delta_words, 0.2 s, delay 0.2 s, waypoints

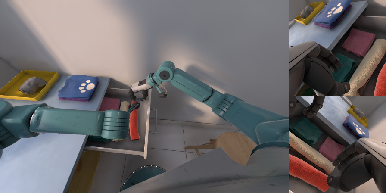R -34 471 321, -8 100 -3, -99 -7 15, 25, tips 16 28 124, 21 68 125, 4 69 125. L -133 463 178, 14 99 9, 89 -8 -45, 34, tips 15 -22 124, 21 -72 125, 4 -71 125. Base. Head -20 54. Camera 1206, 0 81 58, 100 0 0

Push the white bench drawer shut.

R right 40 up 10 near 20 tipaway 2 ccw 1 tipleft 9 open 4t500496500i500501500m500500500 L left 50 up 30 away 20 tipaway 2 cw 10 tipleft 5 open 1t500501500i500500500m500500500 B500500500 E503498
